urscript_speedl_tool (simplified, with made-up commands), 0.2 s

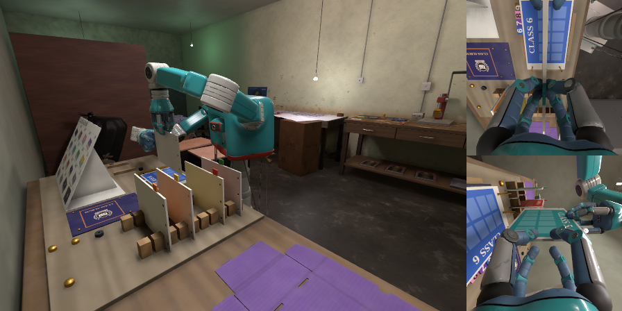R -340 235 938, 65 3 -76, -54 -68 -49, 28, tips 0 -21 123, 21 0 123, 0 21 123, -21 0 123. L -268 169 847, 0 100 0, 7 0 100, 4, tips 0 9 121, 8 0 122, 0 -9 122, -9 0 122. Base. Camera 410, 0 30 95, 100 1 0

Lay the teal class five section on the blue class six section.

right: speedl(in_tool([-0.003, 0.001, 0.057, 0.00, 0.00, 0.00]), a=5)
right: rq_move(208)
right: set_thumb([0.000, 0.021, -0.001])
right: set_index([-0.022, 0.000, -0.001])
right: set_middle([0.000, -0.018, 0.000])
right: set_ring([0.028, 0.000, 0.003])
left: speedl(in_tool([0.000, 0.000, 0.000, 0.00, 0.00, 0.00]), a=5)
left: rq_move(255)
left: set_thumb([0.000, 0.000, 0.000])
left: set_index([0.000, 0.000, 0.000])
left: set_middle([0.000, 0.000, 0.000])
left: set_ring([0.000, 0.000, 0.000])
set_base([0.000, 0.000, 0.00])
